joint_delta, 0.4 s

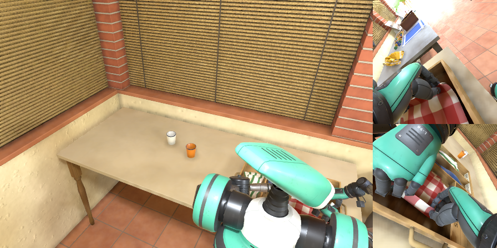R joints 82 51 -96 71 126 -63 -85, 528 -244 853, 1 0 -100, 1 100 0, 0, tips 16 37 123, 21 56 124, 4 47 125, -13 47 122, -28 50 109. L joints 63 -5 -78 70 68 -57 -21, 396 -245 851, -1 0 -100, -1 100 0, 0, tips 14 -35 125, 22 -49 125, 4 -51 125, -13 -47 122, -28 -49 109. Torso joints 275. Base. Camera -556 8 1915, 76 38 -54, 44 -90 -1

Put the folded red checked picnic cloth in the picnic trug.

R500502500502500500500504t499498501i500504501m500507501r500508500l498507500 L500499500500499500502499t501497498i500495501m500495500r500492500l499493501
